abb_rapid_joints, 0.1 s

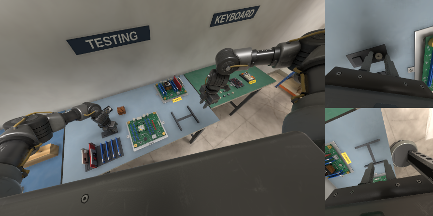R joints 96 50 -115 117 -70 -5 58, 442 -339 268, 0 0 -100, -99 -13 0, 28. L joints 59 31 -99 69 -57 -16 -72, 501 292 23, 0 0 -100, -31 -95 0, 33. Torso joints 931. Base. Camera 119 -14 814, 53 -11 -84, -20 -98 0
T_ROB_R: MoveAbsJ [96.5,49.8,-114.6,117.1,-70.5,-4.8,58.1], vmax, fine, tool0;
T_ROB_R: g_MoveTo 28.3;
T_ROB_L: MoveAbsJ [59.1,30.6,-99.3,69.0,-57.0,-15.6,-72.2], vmax, fine, tool0;
T_ROB_L: g_MoveTo 33.5;
Set_torso [931.0];
Set_base [0.0,0.0,0.0];

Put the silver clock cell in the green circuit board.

T_ROB_L: MoveAbsJ [59.0,30.9,-99.2,69.6,-56.5,-16.0,-72.2], vmax, fine, tool0;
T_ROB_L: g_MoveTo 15.5;
Set_base [0.1,0.0,0.0];
